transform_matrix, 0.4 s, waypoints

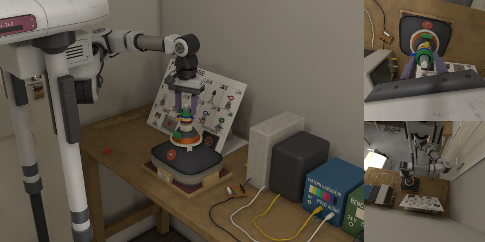R 581 -86 1006, 0 0 -100, -38 92 0, 43. Base. Camera -332 -1087 1635, 60 67 -44, 75 -67 0
matrix: -0.923 -0.385 -0.001 0.581 -0.385 0.923 0.001 -0.086 0.001 0.001 -1.000 1.006; gripper: 0.043
base: 0.000 0.000 0.000

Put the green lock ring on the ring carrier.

matrix: -0.867 0.498 0.007 0.582 0.498 0.867 0.000 -0.084 -0.006 0.003 -1.000 1.007; gripper: 0.033
